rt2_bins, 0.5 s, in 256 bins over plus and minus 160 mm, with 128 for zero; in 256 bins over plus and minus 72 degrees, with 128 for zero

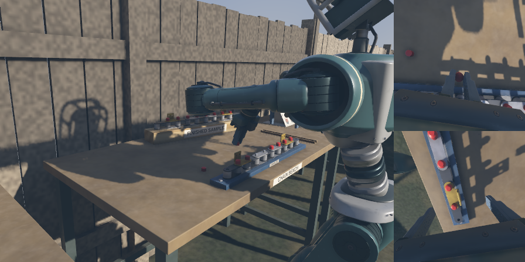R 365 -308 137, -1 0 -100, 100 1 -1, 110. L 418 -10 99, 35 -5 -93, -12 -99 1, 18. Base. Camera -188 912 417, 65 -72 -25, -74 -67 3

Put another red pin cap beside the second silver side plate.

0 129 112 131 128 128 128 0 61 73 134 128 129 126 255 128 128 128
